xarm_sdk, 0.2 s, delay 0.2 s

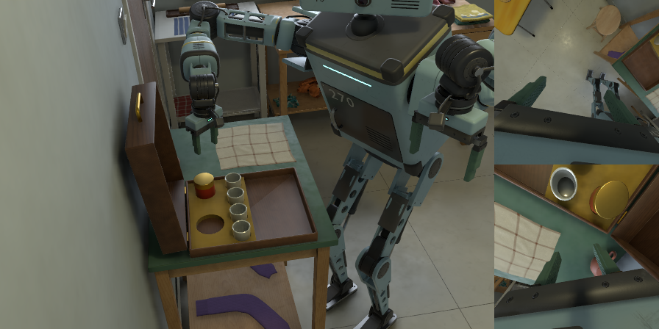R 447 -294 125, 1 -8 -100, 99 16 0, 61. L 354 416 404, 0 0 -100, 0 -100 0, 110. Base. Camera 1104 803 998, -47 -64 -60, -78 63 -6
right.set_servo_cartesian([447.1, -293.6, 125.3, 180.0, 4.4, 99.1])
right.set_gripper_position(474)
left.set_servo_cartesian([353.6, 416.1, 404.3, 180.0, -0.1, 0.1])
left.set_gripper_position(850)
base.move(0.0, 0.0, 0.0)

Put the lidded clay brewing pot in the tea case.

right.set_servo_cartesian([482.7, -376.9, 124.9, 180.1, 7.2, 107.9])
right.set_gripper_position(760)
left.set_servo_cartesian([353.7, 416.0, 404.3, 180.0, 0.0, 0.0])
base.move(-0.1, 0.1, 0.0)
